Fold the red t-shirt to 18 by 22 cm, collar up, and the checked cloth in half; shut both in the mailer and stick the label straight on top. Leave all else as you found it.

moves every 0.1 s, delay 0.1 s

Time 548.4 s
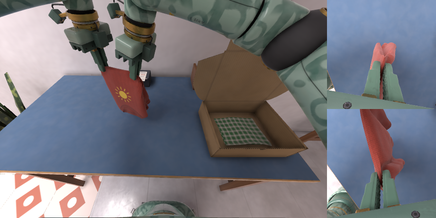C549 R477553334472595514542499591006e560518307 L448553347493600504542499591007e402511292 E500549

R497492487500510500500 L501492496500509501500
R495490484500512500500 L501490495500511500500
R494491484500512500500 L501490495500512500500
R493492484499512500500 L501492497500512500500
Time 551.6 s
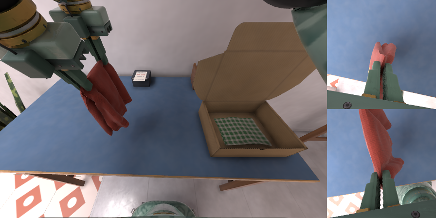C549 R454543308500595531600499501006e526492283 L454543340500600508600500501006e400514292 E500549

hold
hold
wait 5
B500498500
B499492500
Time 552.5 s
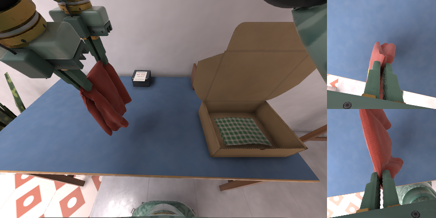C549 R454543308500595531600499501006e526492283 L454543340500600508600500501006e400514292 E500549

B499484500
B498474500
B498465500
B497457501
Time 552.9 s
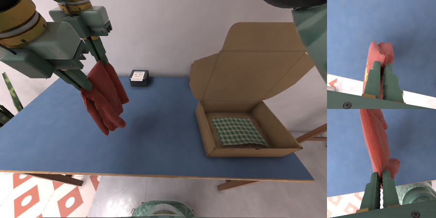C549 R454543308501595531600499501006e527492283 L454543340501600508600499501006e401514292 E500549

B497450501
B496444501
B495439501
B495435500
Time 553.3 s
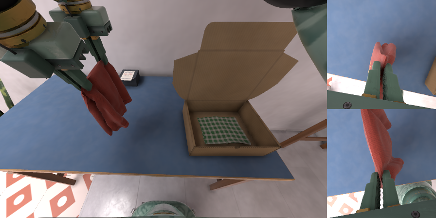C549 R454543308500595531600499501006e527492283 L454543340500600508600499501006e400514292 E500549

B495433500
B495432501
B496432501
B496433500
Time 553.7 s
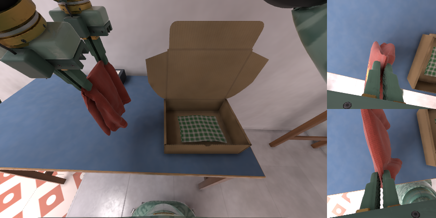C549 R454543308500595531600499501006e526492282 L454543340500600508600500501006e400514292 E500549

B495436500
B496441500
B496446501
B497453501
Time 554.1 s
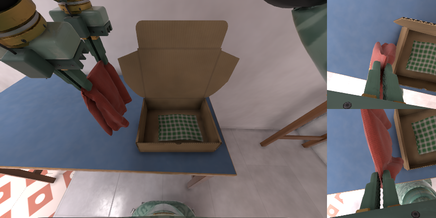C549 R454543308500595531600500501006e526492283 L454543340500600508600500501006e400514293 E500549

B497460500
B498468500
B498478500
B499487500
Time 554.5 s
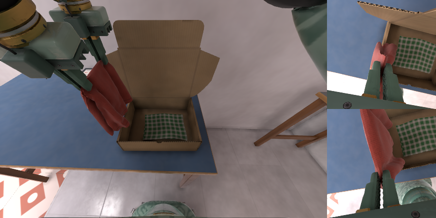C549 R454543308500595531600500501006e526492283 L453543340500600508600500501006e399514292 E500549

hold
hold
hold
hold
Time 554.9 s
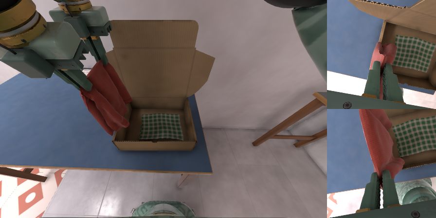C549 R454543308500595531600500501006e526492283 L454543340500600508600500501006e400514292 E500549

hold
hold
hold
hold
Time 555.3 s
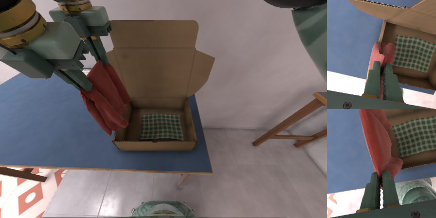C549 R454543308500595531600499501006e526492283 L454543340500600508600500501006e400514292 E500549

hold
hold
hold
hold
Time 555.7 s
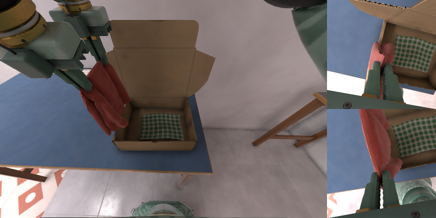C549 R454543308500595531600499501006e526492283 L454543340500600508600500501006e400514292 E500549

hold
hold
hold
hold
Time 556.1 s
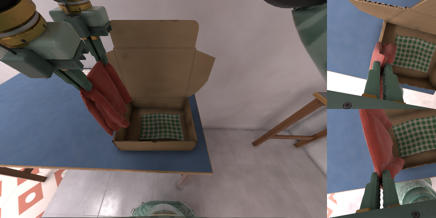C549 R454543308500595531600499501006e526492283 L454543340500600508600500501006e400514292 E500549

hold
hold
hold
hold
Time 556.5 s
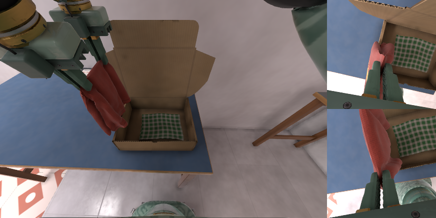C549 R454543308500595531600499501006e526492283 L454543340500600508600500501006e400514292 E500549

hold
hold
hold
R497501500500500502500 L498501500500500502500
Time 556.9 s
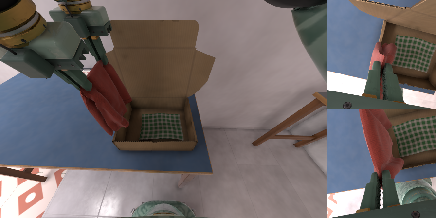C549 R454543308500595531600499501006e526492283 L454543340500600508600500501006e400514292 E500549

R494502500500500504500 L495502500500500504500
R492504500500500506500 L492504500500501505500
R490505500501500507500 L491506500500501507500
R488508501501500508500 L489508501500500508500e501494498
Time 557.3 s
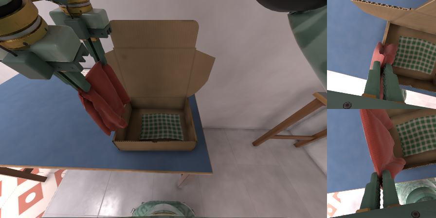C549 R452544308496595531600504501006e527493284 L452544340496600508600504501006e400513292 E500549

R487510502500500509500 L488510502500500509500e502492498
R487511503500500510500 L488512503500500510500
R487512503500501511500 L488513503501500510500
R488515503500500511500 L488515503500500510500e503498501
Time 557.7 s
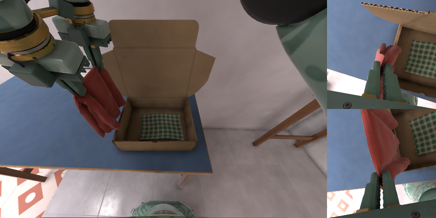C549 R447548309484594531599516501006e528496287 L447548341483598508599517500006e401511292 E500549

R488517504500500510500 L488516504500500510500e503498501
R490518504500500510500 L490518505500500510500
R493519504500500510500 L493520504500500509500
R500521505500500509500 L500522504500500508500
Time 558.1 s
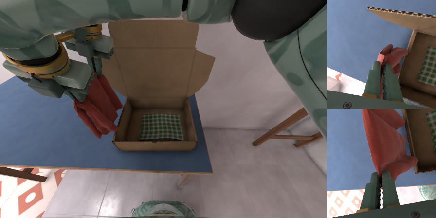C549 R442555311471590531595530500006e530500291 L442555343469595508595531501006e402511293 E500549

R507522505500500508500 L507522505500500507500
R514518503500500505500 L514517504500501505500
R519512502 L519512502
R524507501500500501500 L523507500501500501500
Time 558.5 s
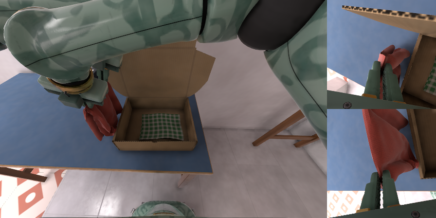C549 R444564313462587531592540500006e537504297 L444564344460591507592540500006e407514297 E500549

R527505501 L527505500
R528505500 L528504501e523502510
R527506499 L527506500e521504509
R526508500500500499500 L526508499e519506508
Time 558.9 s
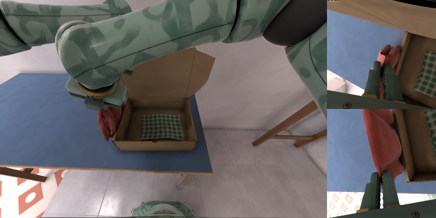C549 R454567313460586531591541500006e547504300 L454567345459591508591541501006e415515301 E500549

R525509500 L525509499500500499500
R525511499500500498500 L525510500
R525511499 L525511500500500498500
R525512499500500498500 L525512499
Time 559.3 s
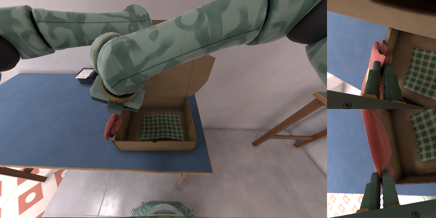C549 R465571313462587531592540501006e556504301 L465571345460591508591540500006e424517304 E500549

R524512500 L524511499
R524512500 L524512500500500499500
R524513500500501499500 L524513500500500498500
R523513499500500498500 L523513500
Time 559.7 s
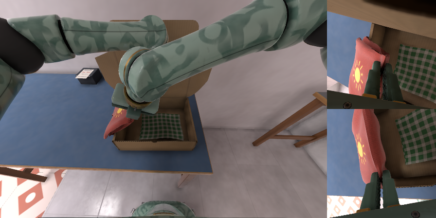C549 R475576313463587531592539501006e565505302 L475576345461592508592539500006e432520306 E500549

R523513499500500498500 L523513499501501498500
R523514499500500498500 L523514499e518515504
R523515499500500498500 L523515500500500498500
R522516500500500497500 L523515500500500497500
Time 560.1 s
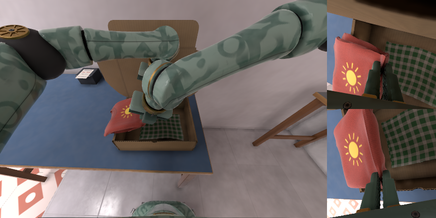C549 R485582313465588532593537501006e572508303 L485582345463593508593537500006e440525308 E500549

R522516500500501497500 L522516500500500497500
R521517499500500497500 L521517499500500497500e514519501
R521517499500500496500 L520517500501500496500e512519501
R520518500500500496500 L520518500501500496500e512519500
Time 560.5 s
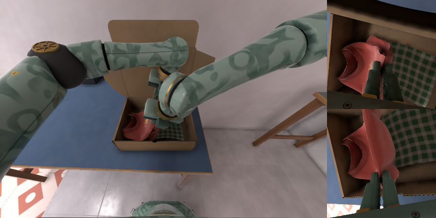C549 R494589313468589532594533501006e578511303 L494589345467594507594533500006e447531309 E500549

R519519500500500496500 L519518500500500496500
R517519499500500496500 L518518499500500496500
R515517500500501496500 L515517499501501496500
R511513500500501496500 L511513500501501496500
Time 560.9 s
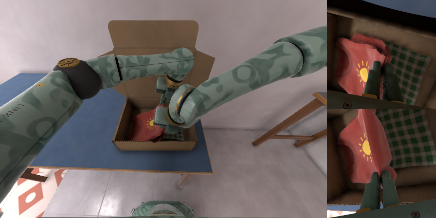C549 R502597314473591531596528501006e582515303 L502597345472596507596528501006e452539308 E500549

R508510499500500497500 L508510500500500497500
L505505499500500498500
R502502499 L502502499
hold
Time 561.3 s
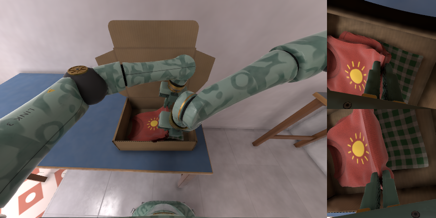C549 R506602314477592531597524500006e582517304 L506602345476597508597524500006e454542308 E500549

hold
hold
R503502500500500499500 L503502501500500499500
R506505502500500498500 L507505502500500498500
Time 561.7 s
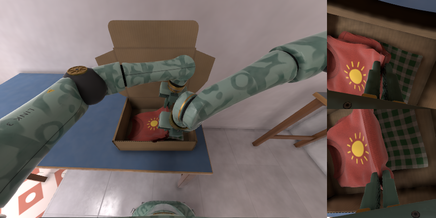C549 R506602314477592531597524500006e582517304 L506602345476597508597524500006e453542308 E500549

R510508503500500497500 L510509502500500497500
R512511503500500496500 L511511503500500496500
R512514503500500495500 L512514503500500495500
R512516502500500495500 L513515502501500495500
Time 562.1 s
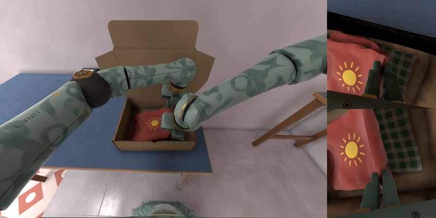C549 R509605315481593531598520501006e583519304 L509605346480598508598520500006e456545308 E500549

R511517501500500495500 L511517501501500495500
R509515500500500495500 L509515501500500495500
R506512500500500496500 L506513501500500495500
R504510500500500497500 L505509500501500496500
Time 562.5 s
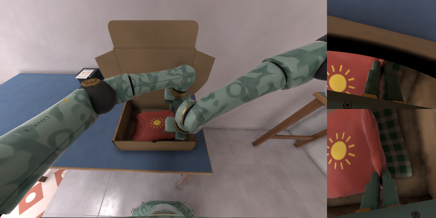C549 R514612316487594531599513501006e582522305 L513612347486599508599514500006e458550307 E500549

R502505500500500498500
R501501499 L501501499
hold
hold
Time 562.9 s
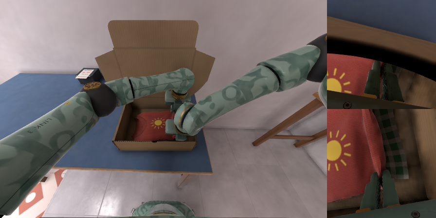C549 R515615316490594531599510501006e581523306 L515615347490599508599510500006e458552306 E500549

hold
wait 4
R501500500500500499504 L501500500500500499504
R502501500500500498514 L501500500500500498514
L501501500500500498500
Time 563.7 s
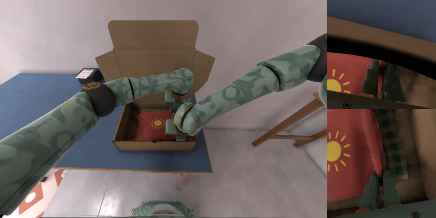C549 R515615316491595531600510501020e581523306 L515615347490599508600510500020e457552306 E500549

R501501499501500498510 L501501499500500498510
R501501499501500498500 L501501499500500498500
R501501499500500498500 L501501499500500498500
hold
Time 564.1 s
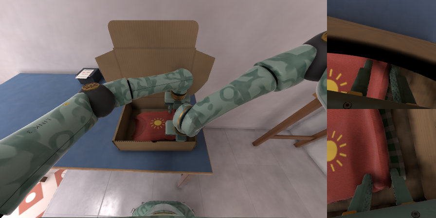C549 R516615316493595532600507501030e580523306 L515615347493599508600507500030e456553306 E500549

R501500500 L501500500
R506499500 L506499500
R511497499500500499500 L511497499500500499500
R511494499 L511493499
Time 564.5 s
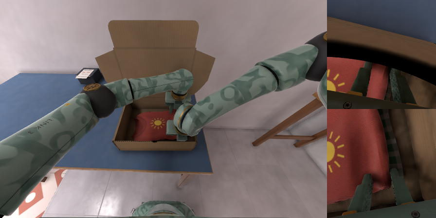C549 R518615316494595531600506501030e580522306 L517616347494599508600506500030e457553306 E500549

R507490499e505488496 L508489499
R503482498 L504481499
R502475498 L502475498
R501472498 L500471498
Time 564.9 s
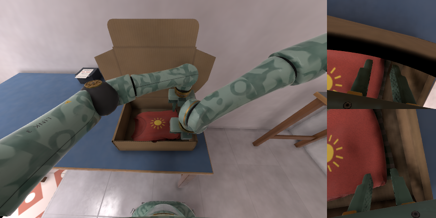C549 R520609315494595531600506501030e583517303 L520609347495600508600505501030e460551306 E500549

R502473497 L499473497
R504475496 L497476496
R505477495 L496477494501500499500
R507478494 L494478491
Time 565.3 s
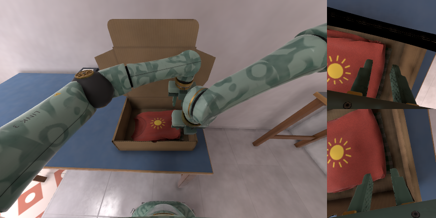C549 R521598314494595531600506501030e586509299 L519598346495600508600505501030e458544307 E500549

R509479492500499501500 L491478490501500499500
R510479490499499502500 L489479488502500499500
R512480489499499502500 L487480487502500499500
R512482489499499501500 L486482486502500498500
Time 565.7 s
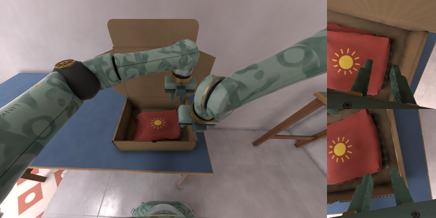C549 R525589311492595531600508502030e592503294 L516589341497599512600503501030e450539309 E500549

R512485489499499501500 L487484487502500498500
R510488491499499501500 L489488489502500499500
R508491493 L491491491501500499500
hold
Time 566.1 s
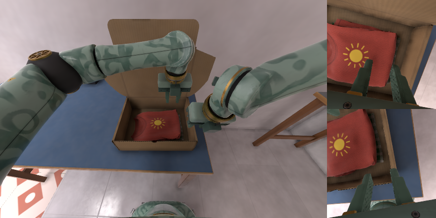C549 R530583307490595530599510503030e601500288 L511584337499599515600500500030e441534309 E500549

L498498498
R500500499
hold
R500499499
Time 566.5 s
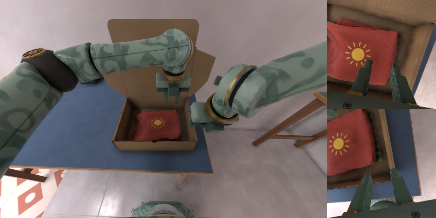C549 R530583306490595529599510503030e602500286 L510583336500599515600500500030e439533309 E500549

hold
R499500501500498500503 L497500499500501500500
R500500502499495499500 L494499498500502500500
R499500504499493497507 L489497497500504500500
R498500506498490496500 L484496496499505500500
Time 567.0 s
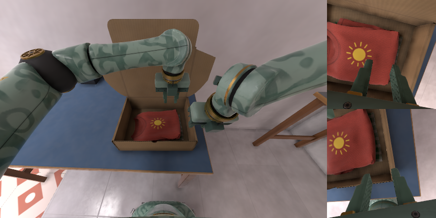C549 R530583307490595529599509506033e602500286 L509583336500599515600500499030e438533309 E500549

R498500508498488495507 L480496496499506500503
R499500509497486495500 L478495495499508500500
R499501509497485495508 L476494495499508500500
R498501509497484495500 L475494495499508500500
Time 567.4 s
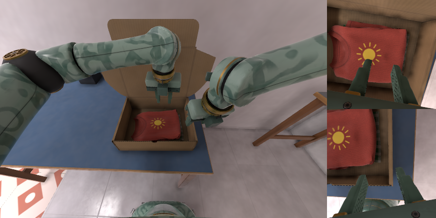C549 R530583310492597524597503522047e601502288 L501581334502599514600500490033e430533308 E500549

R498502509498484495508 L475494496499509500500
R498502509498485495500 L476494496500509500500
R498502509498485496508 L475494496500509500504
R498502508498485496500 L475493496499509499500e475505491
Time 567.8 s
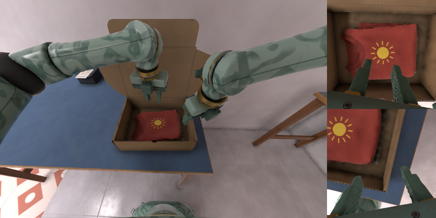C549 R529584314494598518590498544063e600505291 L491579333504599513597499478033e419534306 E500549

R499502508498485496507 L475493497499509499505e475506490
R499502508498485496500 L475492497500510500500e477504490
R498503509498484497508 L475493497500510500500
R498503509498484497500 L475492498500510500500
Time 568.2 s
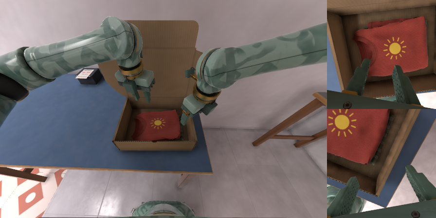C549 R529586318496599514578495562078e598508294 L481577332507599512594497465038e409536302 E500549

R499503509498485497504 L474493499500510499503
R499503508498485498500 L474492498500510499500
R499503508499484498500 L474492499499510499500
R499505508499484498500 L474490499500511499500
